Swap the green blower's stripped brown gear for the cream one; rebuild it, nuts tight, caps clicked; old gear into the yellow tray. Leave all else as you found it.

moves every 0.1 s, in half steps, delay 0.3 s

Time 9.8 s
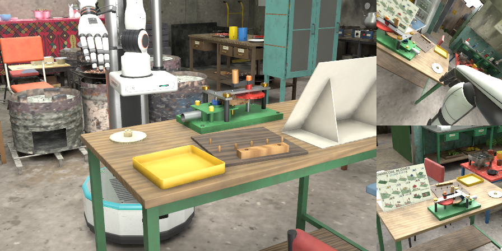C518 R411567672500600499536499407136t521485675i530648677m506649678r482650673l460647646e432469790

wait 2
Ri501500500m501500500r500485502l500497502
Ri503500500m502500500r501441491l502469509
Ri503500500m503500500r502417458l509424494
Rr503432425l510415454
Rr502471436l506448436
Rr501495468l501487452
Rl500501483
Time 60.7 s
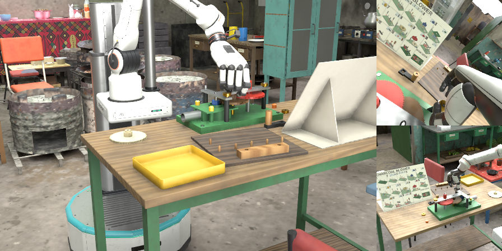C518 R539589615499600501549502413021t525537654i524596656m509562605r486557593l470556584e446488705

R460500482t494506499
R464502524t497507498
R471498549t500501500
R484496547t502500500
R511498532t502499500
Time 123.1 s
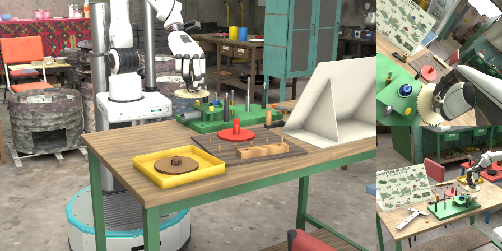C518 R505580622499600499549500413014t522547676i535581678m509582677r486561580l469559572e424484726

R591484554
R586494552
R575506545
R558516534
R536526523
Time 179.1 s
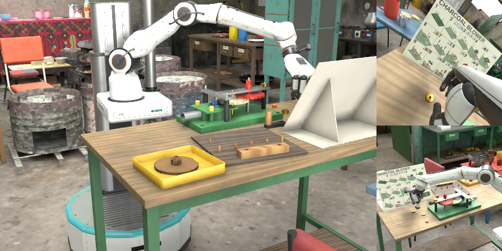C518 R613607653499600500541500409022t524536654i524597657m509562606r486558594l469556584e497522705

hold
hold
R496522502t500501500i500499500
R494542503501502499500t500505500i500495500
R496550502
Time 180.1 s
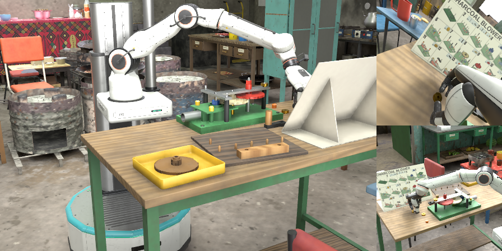C518 R616618653500600501549500413015t524541654i524592657m509562606r486558594l469556584e498525704

Rt500502499i500497498m500500498r500500499l501500499
Rt500505498i501495497m500499495r500500496l501501496
Rt500507497i501493497
Rm500500495r500500496l501501496
R497494500t501507498i501493498m500500495r500500496l501501497
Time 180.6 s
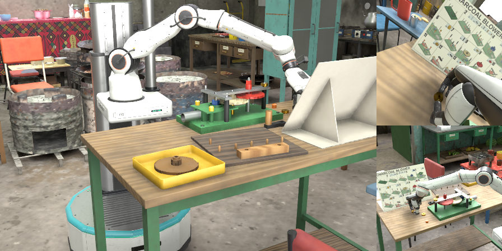C518 R616620653501600500549500413013t524541655i525588656m509562605r486558593l470556584e498525704

R493484496500498500500r500500496l500501497
R485474489500494500500t501507498m500500496r499501496l500500497
R471464476500488500500i501493497m500500496r499501496l500501497
R456458462500484500500
R440450450500480500500m500501496r500501496l500501497
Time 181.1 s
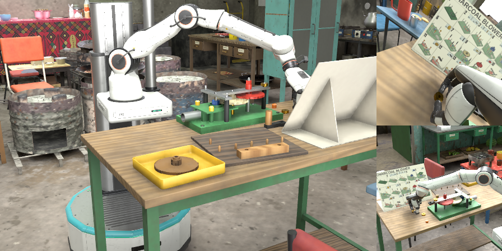C518 R615619652501600500549500413010t524542654i525587657m509561597r486558587l470558578e498525704

R433448446501478499500
R426448445501478499500
R423448448501478501500m500502498r500502498l500500499
R422450452501476501500
R417452454501476501500
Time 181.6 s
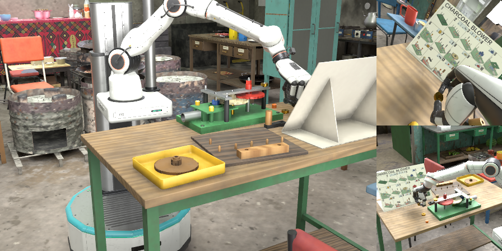C518 R603608642501600500563499422010t525543654i525587657m509562591r486559581l469559573e486511700

R416454458503476500500
R413456461503476500500
R411456464501476501500
R408458467501478501500
R405462473503478500500
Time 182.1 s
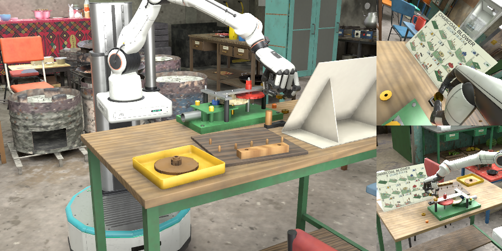C518 R581595629501600500579499438011t525543654i525587657m509564589r486560579l469559572e468499697

R404466477503476500500
R403470481501476501500
R400474482503476503500
R406488487503478503500
R418502492504480501500
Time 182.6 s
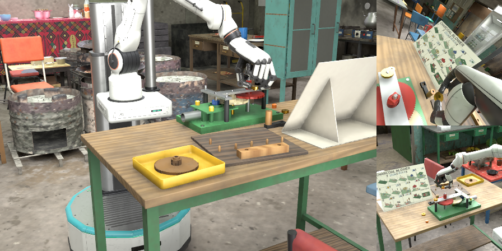C518 R557585620502600499590498457011t525543654i525587657m509564589r486560579l469559572e452491698

R440516497504484501500
R464522497503488503500
R486516501
hold
hold
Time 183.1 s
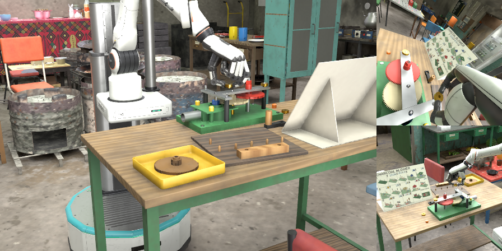C518 R534583617502600499597498475011t525543654i525587657m509564589r486560579l469559572e442488700

R497498503
hold
R500498500
R501498499
R503502497
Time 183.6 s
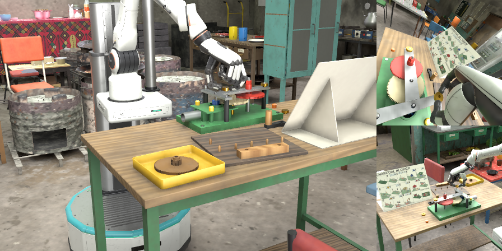C518 R533586617500600500597500477011t525543654i525587657m509564589r486560579l469559572e442489699

R503506497500498500500
R500508497
R497506500
R496508502
R497508503
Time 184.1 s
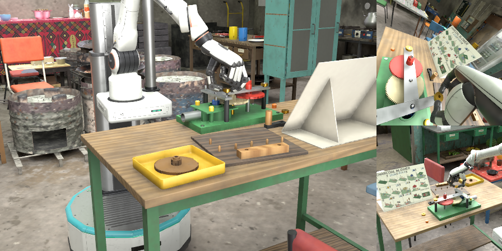C518 R534587616500600501598500478011t525543654i525587657m509564589r486560579l469559572e443489697

R497510503
R497510503
hold
hold
R497500503
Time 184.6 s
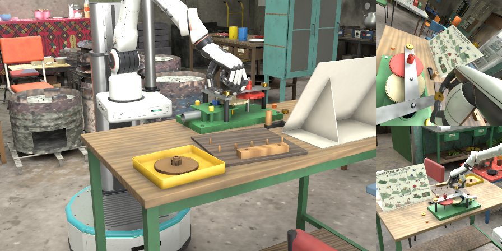C518 R534590616500600500598500478011t524543654i525587657m509564589r486560579l469559572e444490697

hold
Rt500505498i501494497
Rt500502499i500498499
R497502503t500499500i500501500
Rt500499500i500501500
R497498503t500498500i500502500
Rt500497500i500502500
R497494500t500495500i499506500m500499502r500499501l500499501
R494494492t500495501i499507500m500499508r500500505l501498505
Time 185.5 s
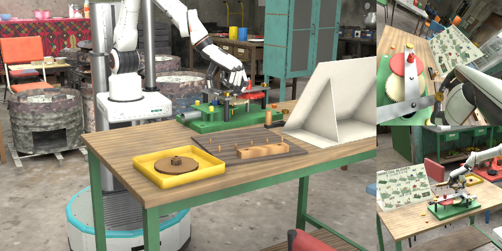C518 R534591616500600501598500478013t524542654i525589657m509564589r486560579l469559572e444490696

R492492482t500497501m500499508r500498505l501498504
R490494472m500500509r500498510l501498508
R490494469m499500508l500499505
R491496481m499499507r500499506l500500504
Rt500501500r500500503l501500502
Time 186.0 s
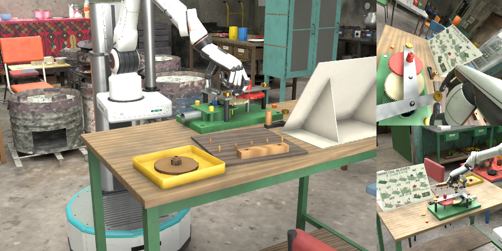C518 R533590614500600501598500478022t524536655i524596657m509563596r486559584l469557576e444490696

R497498500r500500503l501500502
Rl501500502
R501498501m500500501l500500502
R519496503
R536496506
